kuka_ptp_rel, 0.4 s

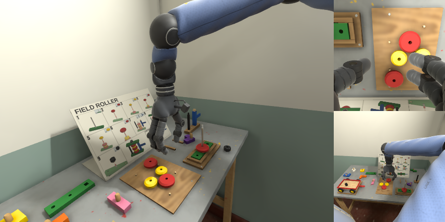R joints 117 4 -106 107 -69 21 68, 607 179 134, 0 0 -100, -59 81 0, 59, tips 0 -41 176, 15 40 178, -15 40 177. Torso joints 569. Base. Camera 124 276 423, 93 -19 -32, -22 -97 -7

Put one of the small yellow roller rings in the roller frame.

PTP_REL {A1 -1.52, A2 -3.04, A3 0.36, A4 -1.08, A5 0.20, A6 -1.31, A7 34.79}
SET_torso({t1 1.4})
